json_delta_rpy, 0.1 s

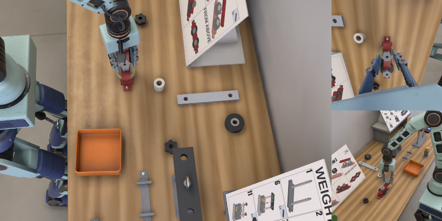R 375 69 73, 0 0 -100, -96 -27 0, 43. Base. Camera 426 -569 1183, 5 39 -92, 100 -10 1

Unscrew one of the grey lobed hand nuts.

{"arm": {"position": {"x": -0.6, "y": -0.3, "z": -0.9}, "rotation": {"roll": -0.1, "pitch": 0.2, "yaw": -11.0}}}
